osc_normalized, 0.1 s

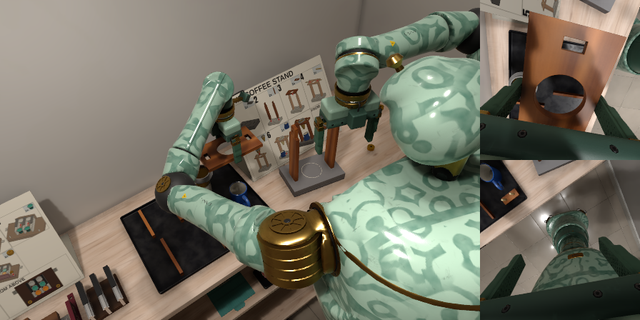R 294 26 1232, 0 0 -100, 0 -100 0, 110. L 518 261 1083, -2 -1 -100, -96 -28 2, 99. Base. Camera -245 354 1824, 68 -11 -72, -25 -96 -9

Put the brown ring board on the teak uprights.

[0.000, 0.000, 0.000, 0.000, 0.000, 0.000, -1.00, 0.008, -0.146, 0.035, -0.002, -0.005, -0.015, -0.62, 0.000, 0.000, 0.000]
